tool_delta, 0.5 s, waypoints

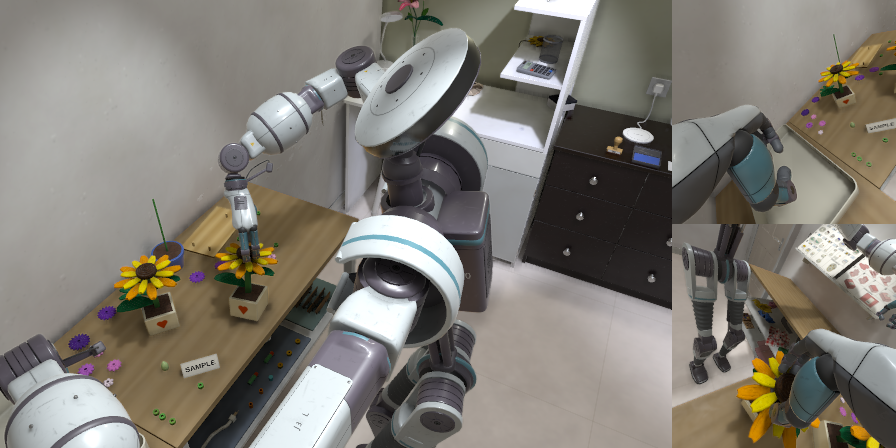R -247 1038 1142, 0 100 -1, 16 -1 -99, 59, tips 22 21 153, 34 96 155, 8 103 154. L -532 918 585, 0 100 0, 67 0 -74, 14, tips 24 -34 133, 26 -82 135, 9 -54 93. Base. Camera 1271, 0 64 77, 100 0 0

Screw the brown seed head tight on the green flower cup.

R502498505501501500493t500507500i500497500m501500501 L501500500t499501500i500500500m500500500 B500500500
